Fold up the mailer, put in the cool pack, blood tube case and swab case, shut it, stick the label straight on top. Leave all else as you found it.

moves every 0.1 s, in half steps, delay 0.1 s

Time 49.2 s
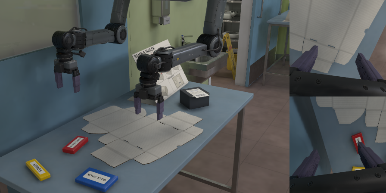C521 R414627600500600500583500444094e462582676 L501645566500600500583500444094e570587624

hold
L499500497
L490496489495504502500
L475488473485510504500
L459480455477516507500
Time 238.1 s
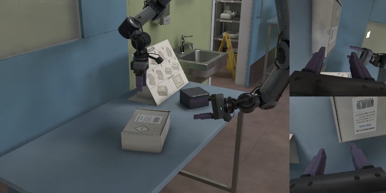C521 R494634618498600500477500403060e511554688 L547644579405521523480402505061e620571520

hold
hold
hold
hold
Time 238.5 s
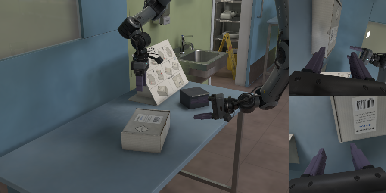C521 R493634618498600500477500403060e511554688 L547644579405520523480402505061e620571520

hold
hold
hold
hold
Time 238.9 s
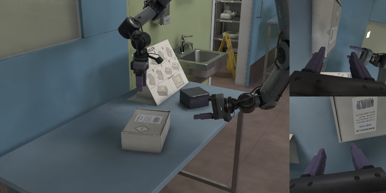C521 R493634618498600500477500403060e511554688 L547644579405520523480402505061e620571520

hold
hold
hold
hold
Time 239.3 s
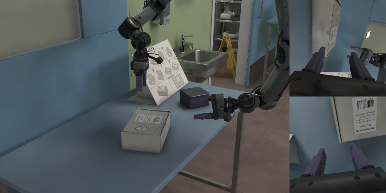C521 R493634618498600500477500403060e511554688 L547644579405520523480402505061e620571520

done
